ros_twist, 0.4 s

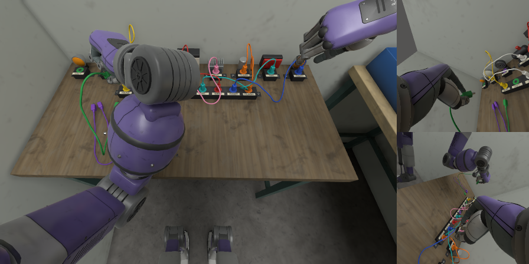R 457 -239 247, 41 4 -91, -14 99 -1, 14, tips 15 27 124, 15 68 126, 6 43 74, -10 40 66. L 437 197 226, 13 65 -74, -82 -35 -46, 3, tips 16 -35 124, 16 -59 125, 7 -45 63, -10 -43 56. Base. Head 0 62. Camera 155 0 483, 47 0 -88, 0 -100 0

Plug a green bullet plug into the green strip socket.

right_twist: {linear: {x: 0.000, y: 0.000, z: 0.000}, angular: {x: 0.00, y: 0.00, z: 0.00}}
right_gripper: {position: 0.013}
right_thumb: {thumb_x: 0.000, thumb_y: 0.000, thumb_z: 0.000}
right_index: {index_x: 0.000, index_y: 0.000, index_z: 0.000}
right_middle: {middle_x: 0.000, middle_y: 0.000, middle_z: 0.000}
right_ring: {ring_x: 0.000, ring_y: 0.000, ring_z: 0.000}
left_twist: {linear: {x: 0.110, y: -0.019, z: -0.102}, angular: {x: 0.38, y: 0.36, z: -0.48}}
left_gripper: {position: 0.000}
left_thumb: {thumb_x: 0.001, thumb_y: -0.017, thumb_z: -0.007}
left_index: {index_x: 0.002, index_y: 0.014, index_z: -0.009}
left_middle: {middle_x: 0.000, middle_y: 0.000, middle_z: 0.000}
left_ring: {ring_x: 0.000, ring_y: 0.000, ring_z: 0.000}
cmd_vel: {linear: {x: 0.000, y: 0.000}, angular: {z: 0.000}}
head: {pan: 0.00, tilt: 0.00}
